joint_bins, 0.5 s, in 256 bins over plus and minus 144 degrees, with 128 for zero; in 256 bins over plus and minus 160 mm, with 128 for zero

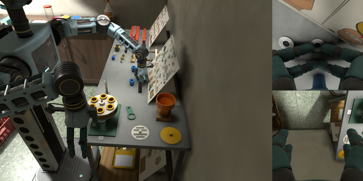R joints -15 106 30 106 -71 99 114, 404 -400 1147, 0 0 -100, 0 100 0, 112, tips 19 -66 131, 19 66 131, -19 66 131, -19 -66 131. L joints 91 35 -122 67 -75 61 -33, 563 274 854, 0 0 -100, 50 -87 0, 13, tips 19 14 108, 19 -15 108, -19 -6 108, -19 5 108. Torso joints 739. Base. Camera 588 -749 1631, -5 77 -64, 100 6 0

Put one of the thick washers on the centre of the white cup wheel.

128 128 128 128 128 128 128 255 128 128 128 128 128 128 128 128 128 128 128 128 135 129 128 137 127 131 145 0 128 126 127 128 131 126 128 131 126 128 125 126 128 128 128 128
